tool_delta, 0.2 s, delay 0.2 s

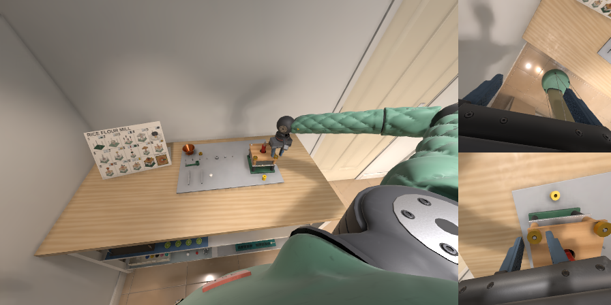R 281 643 629, 0 100 0, -98 0 -17, 40. L -732 179 148, 0 100 0, 90 0 44, 110. Base. Head -26 45. Camera 812, 0 71 71, 100 0 0

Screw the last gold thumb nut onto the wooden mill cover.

R482538430500500488500 L499500499500500500500 B500500500
